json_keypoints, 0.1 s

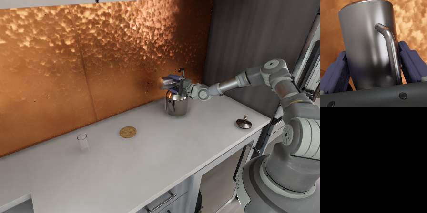R 510 -533 231, 91 -40 4, -7 -7 100, 73. Camera 400 489 751, 14 -82 -56, -99 -17 0
{"arm": {"points": [399.8, -485.0, 227.1, 512.8, -530.1, 185.3, 506.4, -536.4, 277.6]}}

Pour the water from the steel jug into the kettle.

{"arm": {"points": [395.7, -488.6, 224.7, 511.2, -529.8, 191.9, 500.7, -540.8, 273.3]}}
